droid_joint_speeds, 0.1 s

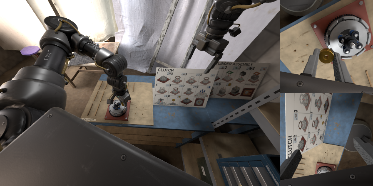R joints 134 -5 -139 73 -50 56 -145, 591 -67 402, 0 0 -100, -71 -70 0, 110. L joints 102 39 -118 137 -69 -8 165, 371 260 146, 0 0 -100, 31 95 0, 29. Torso joints 782. Base. Head 24 52. Camera 119 30 671, 56 25 -79, 41 -91 0

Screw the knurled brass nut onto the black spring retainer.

[-0.02, 0.03, 0.01, 0.03, 0.01, -0.04, 0.00, 0.00, 0.01, 0.44, -0.10, -0.06, -0.02, -0.02, -0.41, 1.00, 0.012, 0.000, 0.000, 0.00, 0.00, 0.00]
